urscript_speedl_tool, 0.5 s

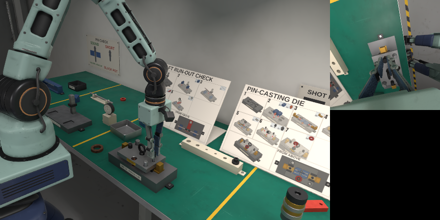R -15 492 731, 1 100 0, -66 0 -75, 15. Base. Camera 601, 2 42 91, 100 -5 0

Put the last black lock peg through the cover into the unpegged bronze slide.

speedl(in_tool([0.000, 0.000, 0.016, 0.00, 0.00, 0.00]), a=5)
rq_move(243)
set_base([0.000, 0.000, 0.000])
